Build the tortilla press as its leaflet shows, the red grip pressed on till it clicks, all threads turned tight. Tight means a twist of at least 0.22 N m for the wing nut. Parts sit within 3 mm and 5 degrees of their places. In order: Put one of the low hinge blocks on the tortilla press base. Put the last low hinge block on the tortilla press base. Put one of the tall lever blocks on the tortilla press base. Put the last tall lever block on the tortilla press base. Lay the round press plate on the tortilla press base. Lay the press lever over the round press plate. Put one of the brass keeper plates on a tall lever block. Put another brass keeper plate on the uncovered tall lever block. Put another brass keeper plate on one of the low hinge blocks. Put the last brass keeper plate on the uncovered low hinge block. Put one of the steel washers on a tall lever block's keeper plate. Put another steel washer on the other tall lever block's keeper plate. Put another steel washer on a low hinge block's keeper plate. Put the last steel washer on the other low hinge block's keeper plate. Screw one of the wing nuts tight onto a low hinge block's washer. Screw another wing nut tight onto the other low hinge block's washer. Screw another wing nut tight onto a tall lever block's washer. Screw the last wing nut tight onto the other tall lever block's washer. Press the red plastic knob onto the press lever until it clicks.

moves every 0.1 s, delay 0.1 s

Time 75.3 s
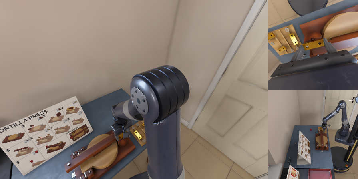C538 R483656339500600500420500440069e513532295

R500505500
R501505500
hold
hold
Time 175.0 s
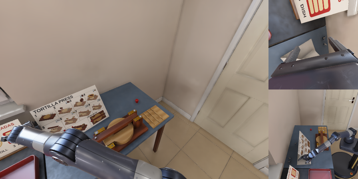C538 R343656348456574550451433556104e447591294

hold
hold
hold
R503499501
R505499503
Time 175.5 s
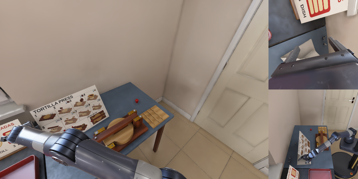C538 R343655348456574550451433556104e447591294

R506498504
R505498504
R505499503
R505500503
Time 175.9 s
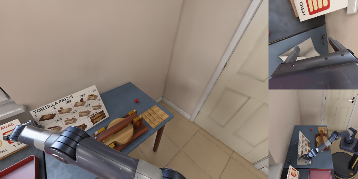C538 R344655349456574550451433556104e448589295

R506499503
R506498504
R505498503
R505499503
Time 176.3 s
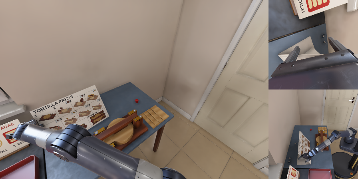C538 R346655351456574550451433556104e449587296

R505499503
R506499504
R506499503
R505499503
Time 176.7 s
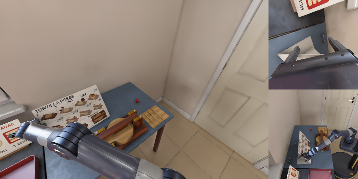C538 R348655352456574550451433556104e450585296

R503499502
hold
hold
R510499507
R518499515
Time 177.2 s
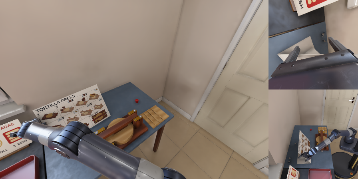C538 R349655353456574550451433556104e450584297

R523498521
R524498521
R525499522
R525499522
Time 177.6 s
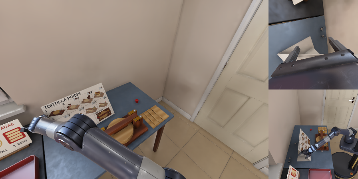C538 R358655361456574550451433556104e455578301

R525499522
R525499522
R526499523
R525499522
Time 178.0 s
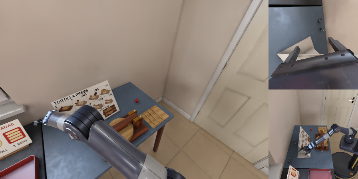C538 R368655371456574550451433556104e460573306

R525499522
R525498523
R525498522
R525498522
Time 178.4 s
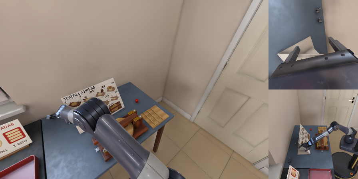C538 R378655380456574550451433556104e466570311

R525499522
R524499521
R518499515
R511499509
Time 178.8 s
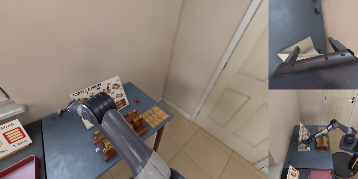C538 R388655390456574550451433556104e471567316

R506499504
hold
hold
hold
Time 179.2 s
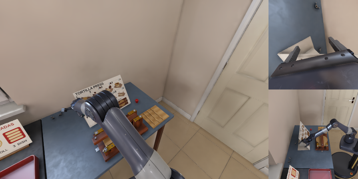C538 R392655393456575550451433556104e472567318

R508499506
R515499513
R520498519
R522498521
R523498521
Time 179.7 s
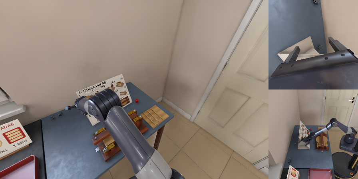C538 R397655398456575550451433556104e475567320

R523499521
R523499521
R523499521
R523499521
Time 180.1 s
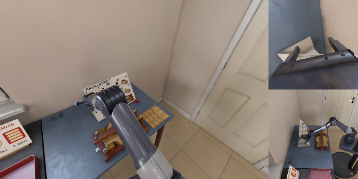C538 R407655408456575550451433556104e480567325

R523499521
R523499521
R523499521
R523499521501501500500
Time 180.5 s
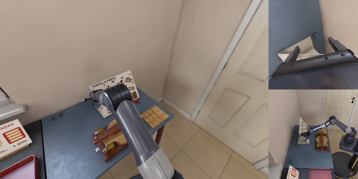C538 R416655417456575550451433556104e485568330

R521499519
R516499513
R509498506
R500495494
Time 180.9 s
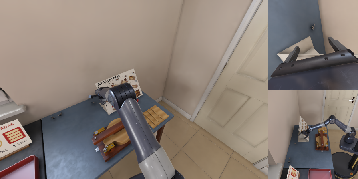C538 R424655425456574550451433556104e489569334

R494490482
R498483474
R507479473499501501496
R511482479496504503500
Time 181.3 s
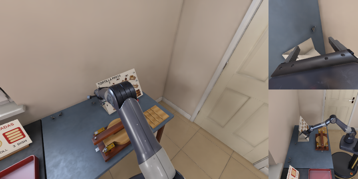C538 R424652419456574551451433556104e489564330

R510488486493509505483
R512492488486519510500
R513492486480527515475
R514494487478530517500
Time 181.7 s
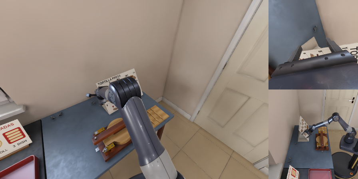C538 R427646412457576549462435566087e493556324

R514496487477531517475
R513497488477531517500
R514499488477531517478
R514502488478529516500
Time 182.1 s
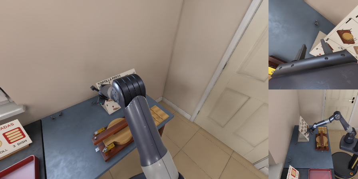C538 R433644406458581541520464591049e496552322

R513503488481526514491
R511503491487518510500
R508503494493510506500
hold
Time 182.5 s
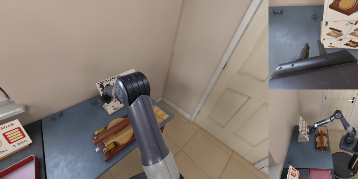C538 R438646401455582535557497582032e500550321

hold
hold
B502501504
R501499499 B510505515
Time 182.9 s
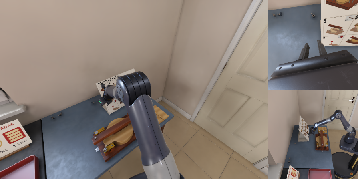C538 R439646401454582535560500580032e500549321

B520512531
B529518546
B535522557
B539524564
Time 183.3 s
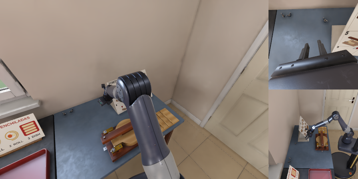C538 R439646401454582535560500580032e503549320

B541525567
B540525566
B536523559
B529518548
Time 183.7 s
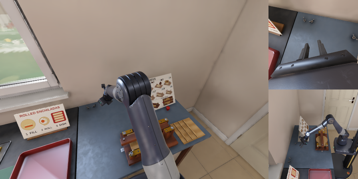C538 R439647401454582534560500580032e503549320

B521512534
B511506518
hold
hold
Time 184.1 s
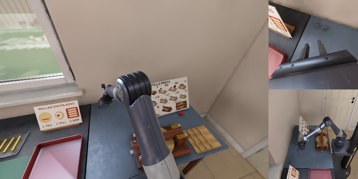C538 R440646400455582535560500580032e501549320

hold
hold
R496505506
R491512514500501500500
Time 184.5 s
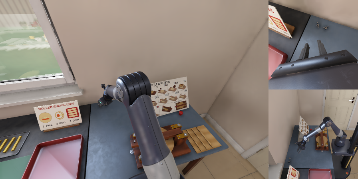C538 R439646401454582535560500580032e500549321

R485520522500502500500
R481524528500502501500
R479527531500502501500
R479528532500502500500
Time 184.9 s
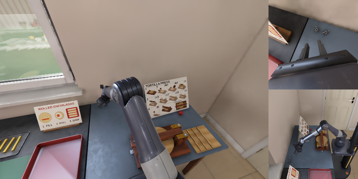C538 R432656412455582535562500578032e495559329

R479528531501502500500
R480527531501502501500
R482524528501502501500
R485519523
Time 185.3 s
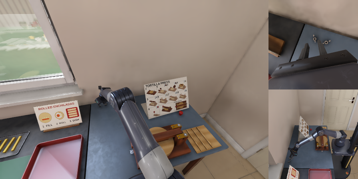C538 R422669426456582536564500577032e488579339

R490512515500501500500
R495506508
hold
hold
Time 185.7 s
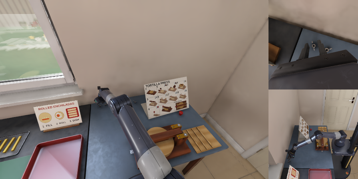C538 R418674432457582537565500576032e484593343

hold
R501499500
hold
hold
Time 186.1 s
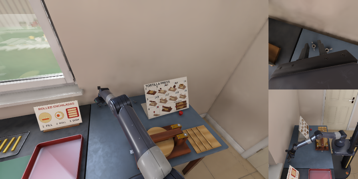C538 R418674432457582537565500576032e484594343

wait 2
R500507498
R500516496501500500500
R500521495
R500520496
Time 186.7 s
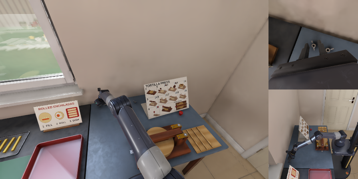C538 R418679431457582538565500576032e484595344

R500515498
R500508499
R501503499
R501500499
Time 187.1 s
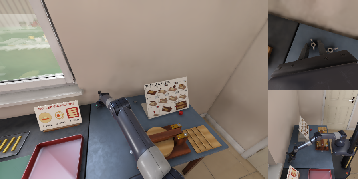C538 R417684431457582538565500576032e483599344

hold
R501499499500500501476
hold
hold
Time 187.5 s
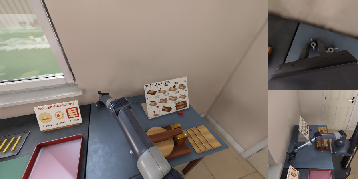C538 R417685431456582538565500576026e483599344

R501498500
hold
hold
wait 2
R505492494500493500500
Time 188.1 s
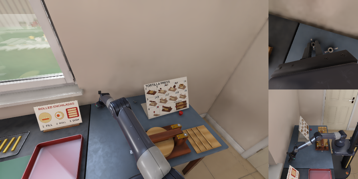C538 R417685431456582538565500576015e483599344

R509486488500485500500
R515483480500475500500
R521485472500465500500
R525485467500458500500
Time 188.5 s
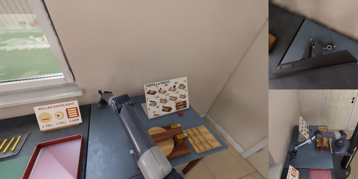C538 R421680426449582527547500588015e487592345

R528486464499454500500
R531487461499452500500
R532488461499452501500
R533488461499451500500
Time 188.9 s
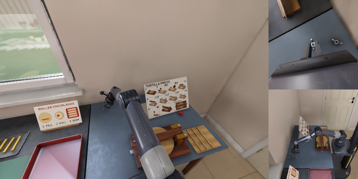C538 R432675410443582491483499598015e495588347

R535489462499451500500
R536491463499452500500
R537491463499451499500
R538491464500451499500
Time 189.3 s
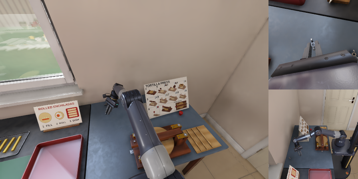C538 R445671396460582459427499569015e498589349

R538491466500452499500
R539492467500451499500
R539492469500451499500
R538492470500451499500
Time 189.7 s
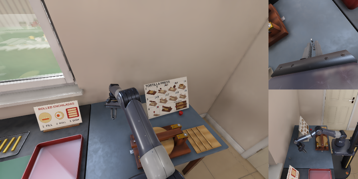C538 R461667381497582443400499504015e494582344

R538492471500451499500
R537492473500452499500
R537492474501451499500
R535493475501451499500
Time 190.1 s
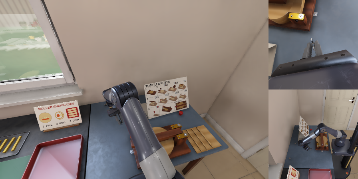C538 R479664367540582459429499429015e491567333

R534494476500452499500
R533494476500452500500
R531495476501452500500
R526497478501458500500
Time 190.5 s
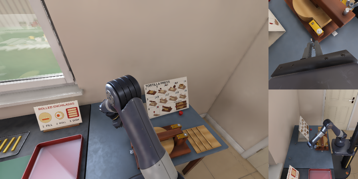C538 R492662358557582491485499401015e493550316

R520500482500466500500
R513502488499478500500
R507502493499488500500
R503502497500495500500
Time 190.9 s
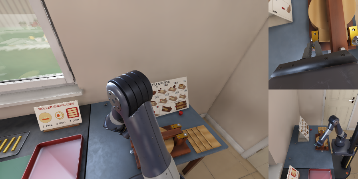C538 R502662349552582526545500410015e498540305

hold
R501500500
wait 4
R501500501
hold
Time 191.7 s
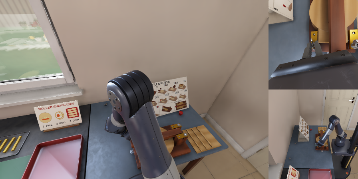C538 R502663348551582528548500413015e498540304

hold
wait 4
R500501499500500501500
R500502499
R500503499
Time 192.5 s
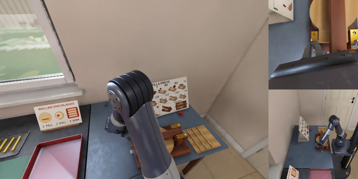C538 R502663349550582528548500413015e498540304

R501504500
R501504500
R501503500500503500500
R501502500500516500500
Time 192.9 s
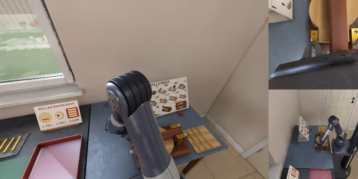C538 R502665349550582528548500413015e497541305

R501502499500530500500
R501502499500536500500
R501502499500537500500
R501502499501537500500
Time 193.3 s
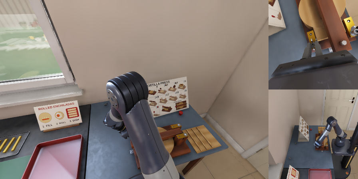C538 R502665348557582507513500401015e496544311

R501502499501537500500
R500503499501537501500
R500503499501538501500
R500503499501538500500
